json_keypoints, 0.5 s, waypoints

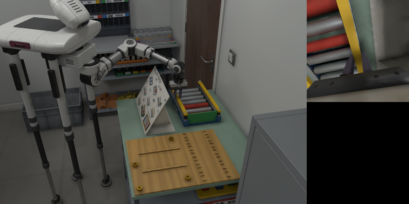R 703 296 102, -1 0 -100, -86 -51 1, 21. Base. Camera 1136 -1372 1169, -29 79 -54, 94 33 -2
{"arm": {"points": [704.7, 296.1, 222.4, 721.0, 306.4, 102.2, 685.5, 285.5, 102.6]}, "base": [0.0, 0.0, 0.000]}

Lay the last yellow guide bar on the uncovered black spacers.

{"arm": {"points": [702.5, 295.2, 220.4, 715.5, 303.5, 100.3, 686.9, 286.7, 100.6]}}
